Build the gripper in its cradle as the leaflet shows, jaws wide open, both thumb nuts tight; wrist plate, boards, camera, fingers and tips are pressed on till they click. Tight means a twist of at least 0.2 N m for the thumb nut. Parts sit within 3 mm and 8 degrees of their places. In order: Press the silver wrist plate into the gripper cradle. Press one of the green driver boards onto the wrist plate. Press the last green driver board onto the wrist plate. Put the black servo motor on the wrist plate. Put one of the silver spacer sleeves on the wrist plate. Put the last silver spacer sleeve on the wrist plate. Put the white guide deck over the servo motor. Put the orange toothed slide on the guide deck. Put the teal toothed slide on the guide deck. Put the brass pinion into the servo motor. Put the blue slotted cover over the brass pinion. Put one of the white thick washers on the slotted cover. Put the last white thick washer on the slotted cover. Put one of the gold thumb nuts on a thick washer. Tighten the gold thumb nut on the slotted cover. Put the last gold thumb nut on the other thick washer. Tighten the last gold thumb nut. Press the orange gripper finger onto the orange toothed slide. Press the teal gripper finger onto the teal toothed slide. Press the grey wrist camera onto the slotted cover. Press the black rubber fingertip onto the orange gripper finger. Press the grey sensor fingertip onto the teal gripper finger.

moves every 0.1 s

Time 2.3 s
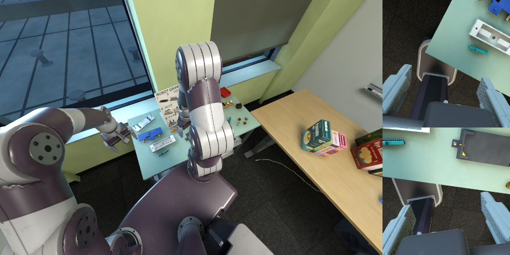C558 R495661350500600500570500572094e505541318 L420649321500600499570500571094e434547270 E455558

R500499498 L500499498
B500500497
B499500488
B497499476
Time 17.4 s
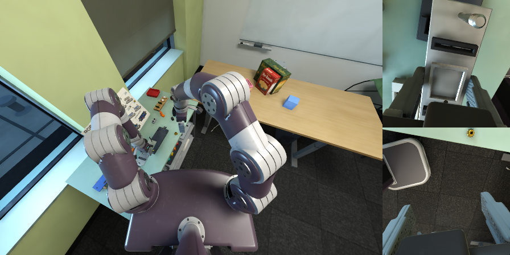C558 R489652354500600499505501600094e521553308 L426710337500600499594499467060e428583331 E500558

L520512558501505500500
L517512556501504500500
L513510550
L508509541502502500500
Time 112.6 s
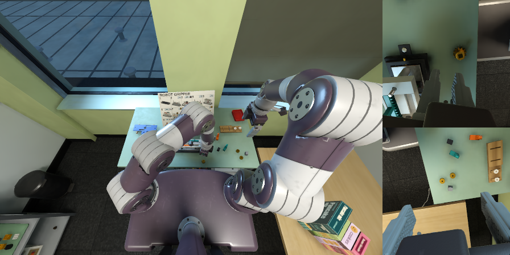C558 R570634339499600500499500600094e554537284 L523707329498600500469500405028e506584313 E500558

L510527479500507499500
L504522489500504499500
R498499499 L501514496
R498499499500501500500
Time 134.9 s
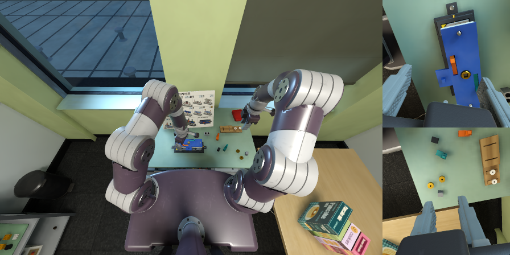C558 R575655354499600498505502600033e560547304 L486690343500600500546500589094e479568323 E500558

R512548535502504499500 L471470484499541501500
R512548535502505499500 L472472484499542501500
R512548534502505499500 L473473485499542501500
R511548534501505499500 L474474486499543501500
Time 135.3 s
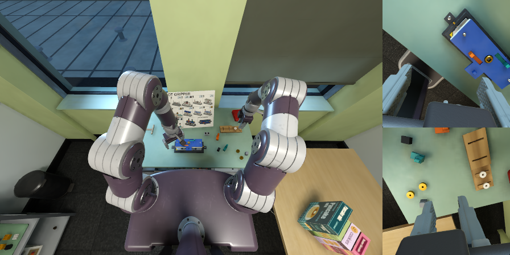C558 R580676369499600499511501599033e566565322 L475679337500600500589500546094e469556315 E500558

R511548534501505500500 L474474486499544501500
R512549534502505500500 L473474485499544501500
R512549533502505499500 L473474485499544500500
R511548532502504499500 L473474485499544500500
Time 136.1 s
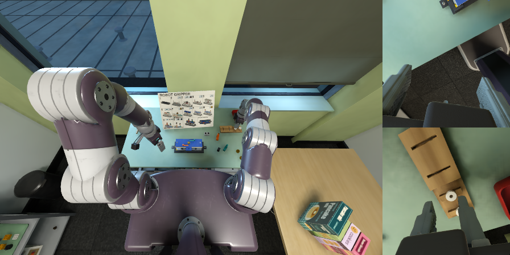C558 R588713392499600498522502598033e573610340 L453656325501600500571500430094e454539292 E500558

R501515505 L470473484499536501500
R500506502 L473474485500530501500
L477478487499523501500
R500499500 L482484490499516501500
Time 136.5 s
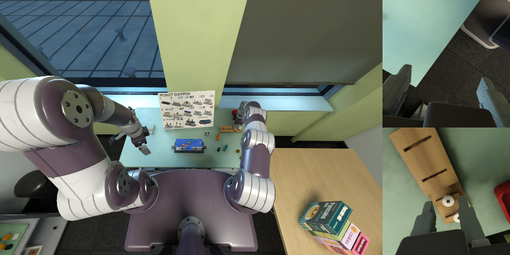C558 R589716393500600500522501598033e573616340 L443647320501600500538500408094e451534280 E500558

L487489493499509501500
L493494496499504501500
hold
hold
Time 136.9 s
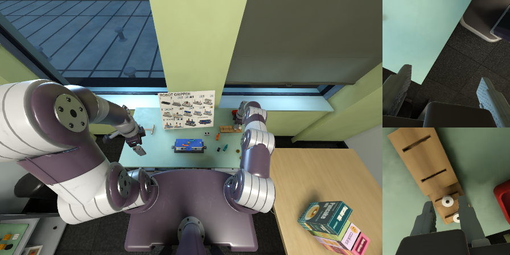C558 R589716393500600500522500598033e573617340 L440645319500600499533499406094e451533276 E500558

L500500499
hold
hold
R503503498
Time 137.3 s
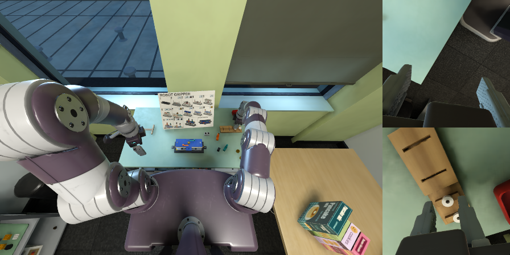C558 R589716393500600500522500598033e573616340 L441645319500600499533499406094e451533277 E500558

R507508498
R507514498
R504518498
R501517498
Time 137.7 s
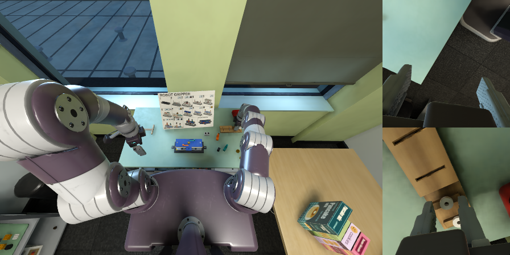C558 R591723393499600499522501598033e574624339 L441645319500600499533499406094e451533277 E500558

R500512499
hold
hold
hold
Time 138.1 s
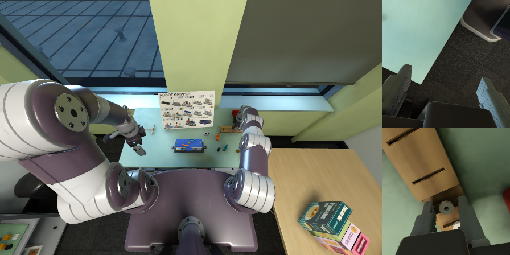C558 R591725393500600500522500598033e574628339 L441645319500600499533499406094e451533277 E500558

R500499499500500500467
hold
hold
hold
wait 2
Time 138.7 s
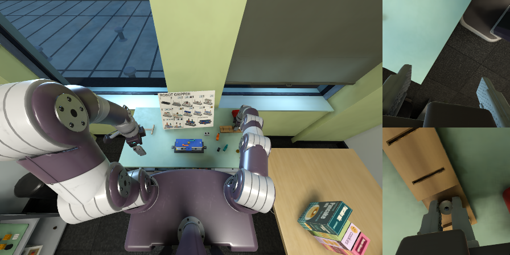C558 R591725393500600500522500598018e574628339 L441645319500600499533499406094e451533277 E500558

R497492498
R493484496500499500500
R482479493500496500500
R469478489500494500500
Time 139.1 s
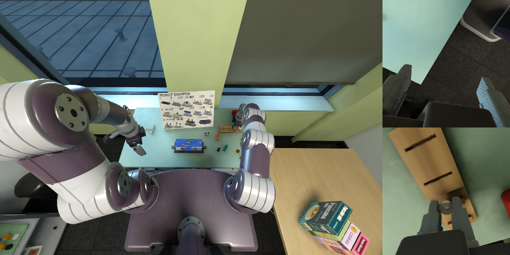C558 R586719391500600500518500598018e572618340 L440645319500600499533499406094e451533277 E500558

R455477484500491500500
R446477480499489501500
R441479478499487501500
R440482478499485501500
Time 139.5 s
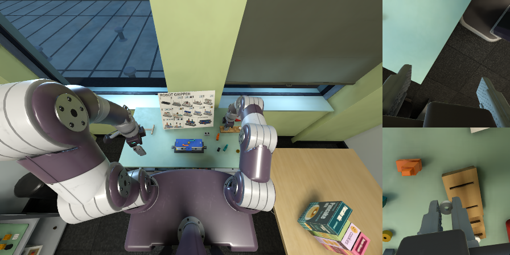C558 R564711383500600501502499600018e561600340 L441645319500600499533499406094e451533277 E500558

R441484478499484500500
R441485479499483500500
R441486479499482501500
R440487478499482501500
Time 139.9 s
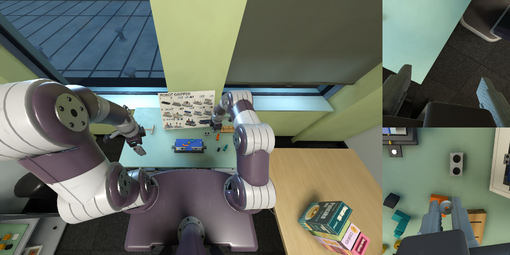C558 R540705375500600500477500597018e545589337 L441645319500600499533499406094e452533277 E500558

R441488478499482501500
R440489479499482501500
R440490479499483501500
R441491478499483501500
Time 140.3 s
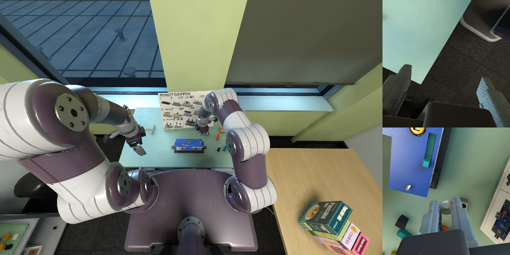C558 R515700366500600500454500589018e529583332 L441645319500600499533499406094e452533277 E500558

R440492478500483501500
R440494478500484501500
R440496479499486501500
R442499479499488501500
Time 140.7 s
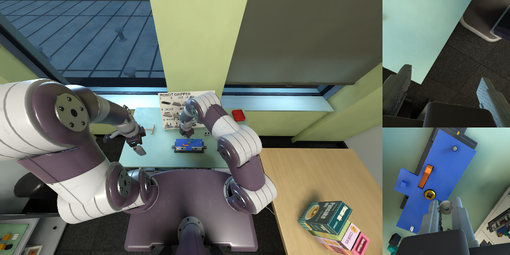C558 R491698357501600500436501577018e514582325 L441645319500600499533499406094e452533277 E500558

R450503482500491501500
R460506485500493501500
R475510491500496501500
R489511496500498501500
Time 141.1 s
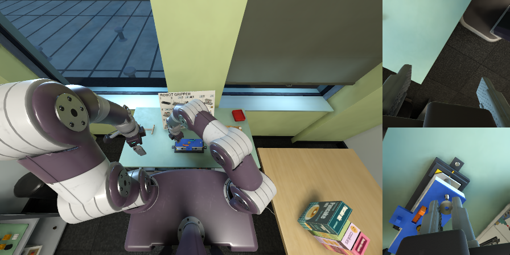C558 R477702352500600500430501571018e504587321 L441645319500600499533499406094e452533277 E500558

R497508498
hold
hold
hold
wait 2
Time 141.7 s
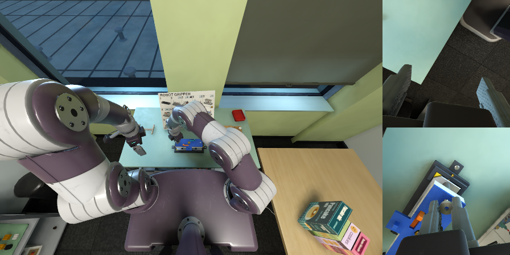C558 R476703352500600500429500571018e503589321 L441645319500600499533499406094e452533277 E500558

hold
R503499499
hold
hold
hold
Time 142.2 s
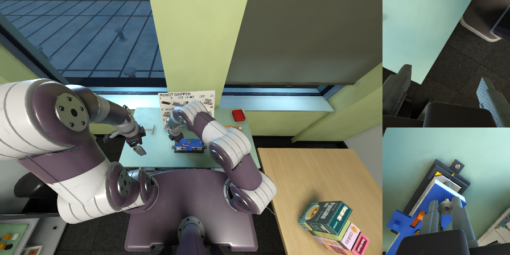C558 R476703352500600500429500571018e503589321 L441645319500600499533499406094e452533277 E500558

R501502499500499500500
R501504499
R501504499
R500502499
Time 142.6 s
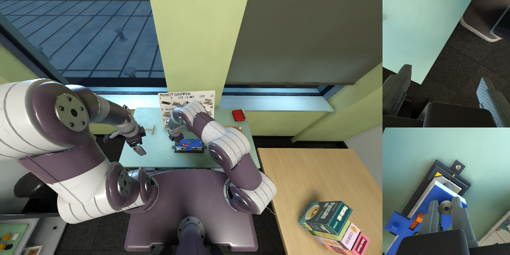C558 R477705352500600499429500570018e503590321 L441645319500600499533499406094e452533277 E500558

R500501498
R500501498
R501503499
R501505499
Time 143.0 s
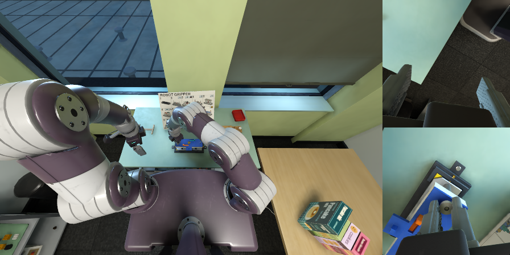C558 R476706352500600499429500570018e503591322 L441645319500600499533499406094e452533277 E500558

R501506499
R501505499
hold
hold
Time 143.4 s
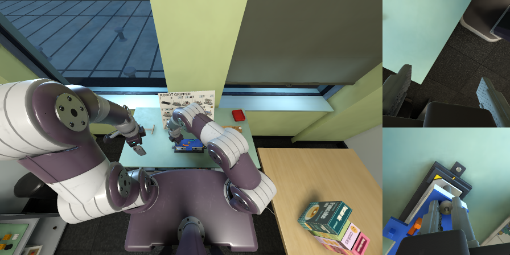C558 R476708352500600500429500570018e502593322 L441645319500600499533499406094e452533277 E500558

R501501499500500500514
hold
hold
hold
R501498499
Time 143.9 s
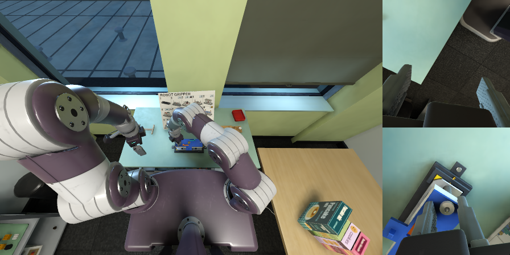C558 R476708352500600499429500570032e502593322 L441645319500600499533499406094e452533277 E500558

R501491499
R501483499
R501473499
R501468499
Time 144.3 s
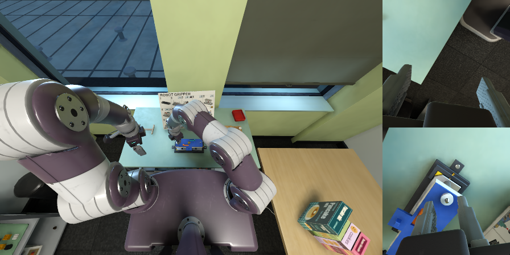C558 R476700351500600500429500570032e503587321 L441645319500600499533499406094e452533277 E500558

R501472499
R501481499
R501490499
hold
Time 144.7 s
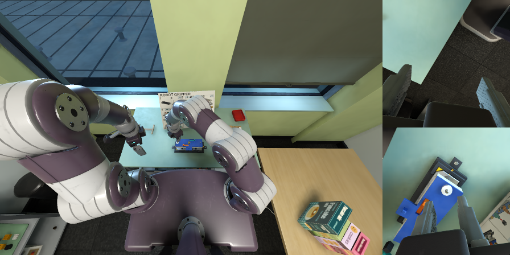C558 R476693351500600499429500570032e505581319 L441645319500600499533499406094e452533277 E500558

hold
B500499501
B500490501
R501499499 B499475500
B499463499
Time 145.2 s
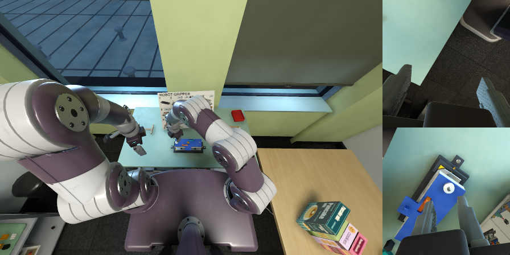C558 R478693351501600499429501570032e508581319 L442645319501600499533499406094e455533277 E500558

B499460499
B499468500
B499483500
hold
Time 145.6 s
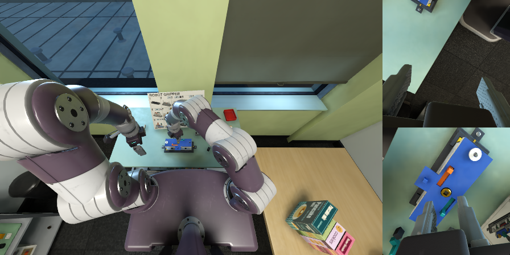C558 R474693352499600499429500570032e500581319 L439644319499600499533499406094e447533277 E500558

hold
hold
hold
hold
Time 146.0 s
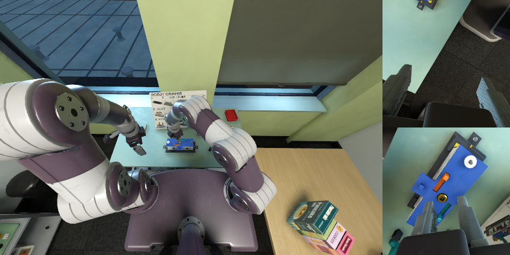C558 R477693351500600499429501570032e506581319 L441645319500600499533499406094e453533277 E500558

hold
hold
hold
hold
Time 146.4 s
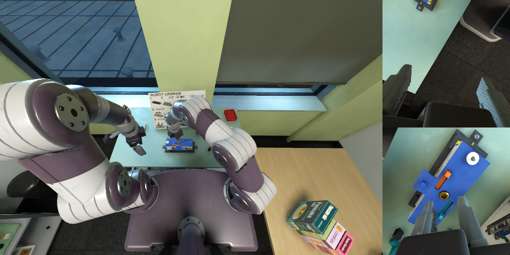C558 R476693351500600499429500570032e505581319 L441645319500600499533499406094e452533277 E500558

hold
R509500502500502500500
R518501506500506500500
R528503510500511500500
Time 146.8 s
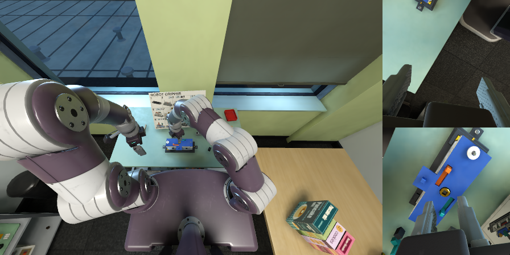C558 R480694353500600499431501573032e506581320 L441645319500600499533499406094e452533277 E500558

R537505514500515500500
R545506517500521500500
R549506519501525500500
R549506519501528500500
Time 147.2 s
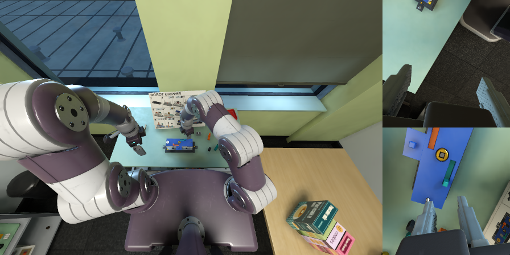C558 R497696360499600499455500589032e517581326 L441645319500600499533499406094e452533277 E500558

R549506519500530499500
R547506518500532499500
R547507518500533499500
R546507518501533499500
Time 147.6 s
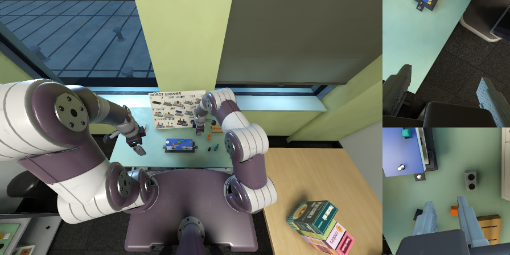C558 R516700368499600499499501600032e529584332 L441645319500600499533499406094e452533277 E500558

R546506518501534499500
R545506518500534499500
R545506518500534500500
R546507518501534500500
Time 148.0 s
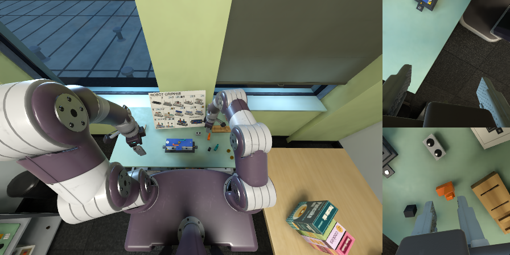C558 R535703376499600499547501588032e541588337 L441645319500600499533499406094e452533277 E500558

R546507518501534499500
R546508518500533499500
R547508519500532499500
R547509519500531499500
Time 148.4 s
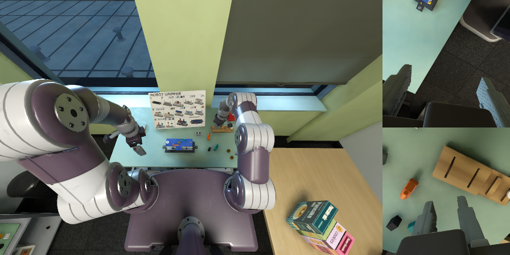C558 R554706384499600499583501556032e553595340 L441645319500600499533499406094e451533277 E500558

R548509519501530499500
R548509519501527499500
R547510519501524499500
R540511517501519499500
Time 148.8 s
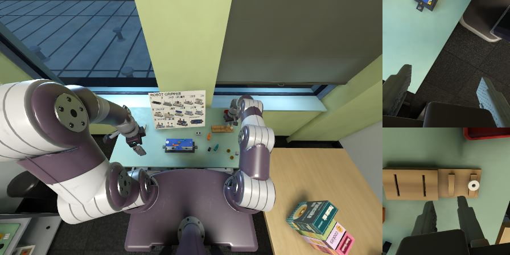C558 R574711393499600499598501520032e565607342 L441645319500600499533499406094e451533277 E500558

R533511513501515499500
R521511508501509499500
R509511504501504499500
R502506502
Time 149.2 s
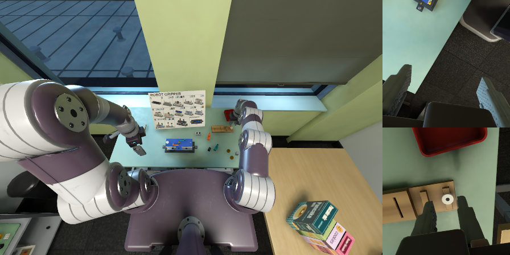C558 R584716397499600500600501505032e569619341 L440645319500600499533499406094e451533277 E500558

R500501500
R500499500500500500500
hold
hold
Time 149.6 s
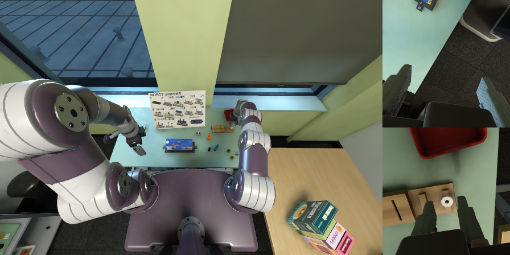C558 R584716397500600499600500505032e570621341 L441645319500600499533499406094e451533277 E500558

hold
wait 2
R499498499
R498498499
hold
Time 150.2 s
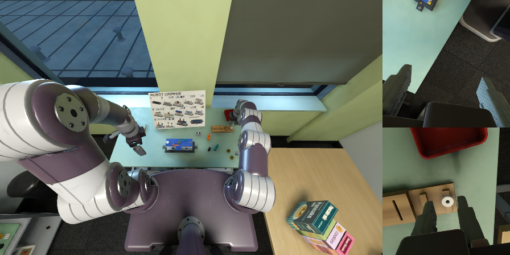C558 R584716397500600499600500505032e569620341 L441645319500600499533499406094e451533277 E500558

hold
hold
R500504494
R500509491
R500515492500501500500
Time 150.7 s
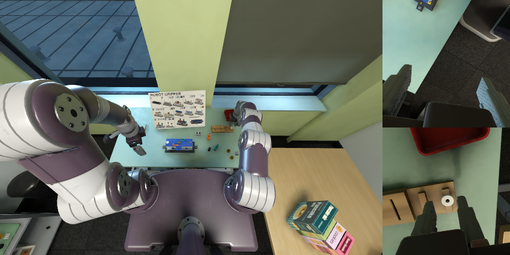C558 R584718395500600499600500505032e570620341 L441645319500600499533499406094e451533277 E500558

R500518495
R500517497
R500512499
R500506499
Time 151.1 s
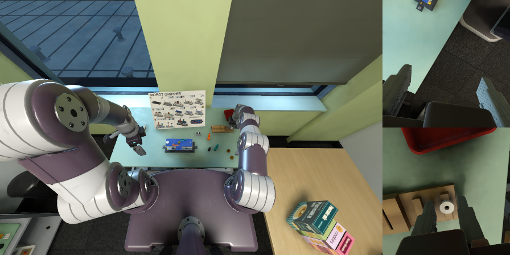C558 R584725394500600499600501504032e569628340 L441645319500600499533499406094e451533277 E500558

hold
hold
R500498499501500500468
hold
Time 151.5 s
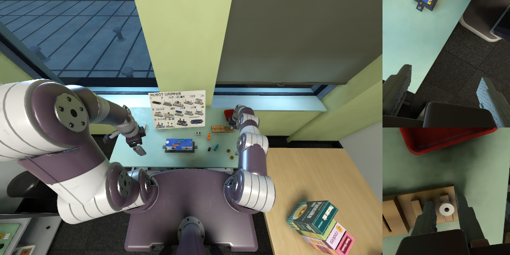C558 R584726394500600500600500504023e570628340 L441645319500600499533499406094e451533277 E500558

hold
hold
hold
R499499499
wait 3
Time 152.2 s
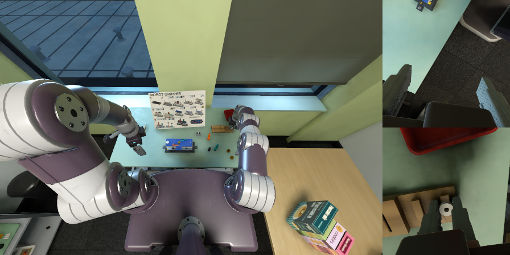C558 R584726394500600500600500504019e570628340 L441645319500600499533499406094e451533277 E500558

R498492498500499500500
R495484496500498500500
R484478492500497500500
R472477486499495500500
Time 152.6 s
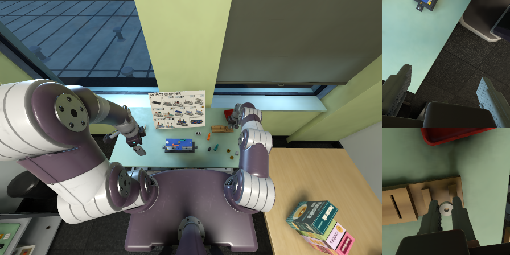C558 R579720392500600501600500507019e568618341 L440645319500600499533499406094e451533277 E500558

R460476480499491500500
R451477475499488500500
R447480472499486501500
R446482472499485501500
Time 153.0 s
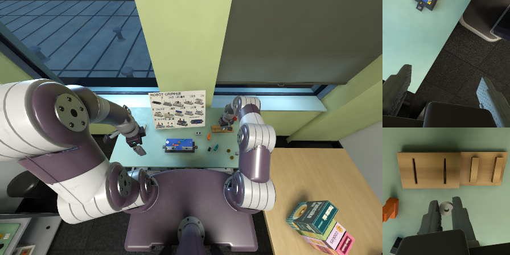C558 R560711382500600500597500525019e558599340 L441645319500600499533499406094e452533277 E500558

R445484472499484501500
R444485472499484501500
R444487472499483501500
R445488472499483500500
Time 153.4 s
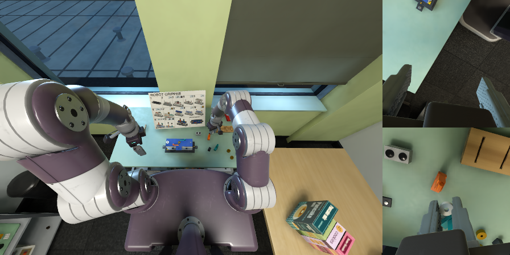C558 R537705371500600500588500547019e543588336 L441645319500600499533499406094e452533277 E500558

R444489472500484500500
R444490471500485501500
R445492472499486501500
R448494473499487501500
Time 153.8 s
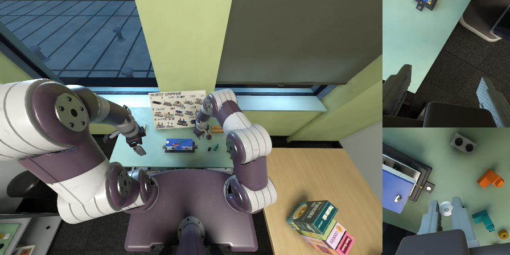C558 R514702359501600500577499564019e527582330 L441645319500600499533499406094e452533277 E500558

R454497477499490501500
R462500481499493501500
R476505488500496501500
R488508493500498501500
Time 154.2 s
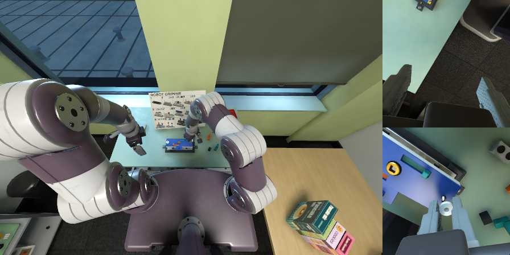C558 R501703352500600500570500571019e517582325 L441645319500600499533499406094e452533277 E500558

R496506497
hold
hold
R500499499
hold
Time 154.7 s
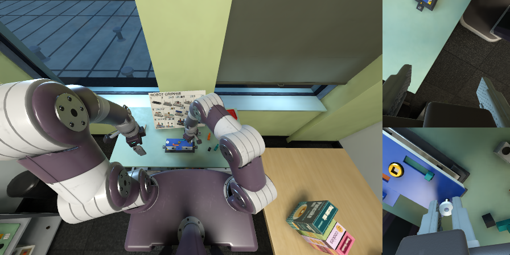C558 R500704352500600499570501571019e516584325 L441645319500600499533499406094e452533277 E500558

hold
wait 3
R502499499
hold
hold
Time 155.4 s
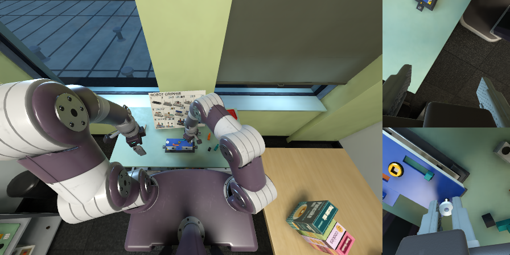C558 R500704352500600499570501571019e516584325 L441645319500600499533499406094e452533277 E500558

hold
R501502499
R501505499
R501504499
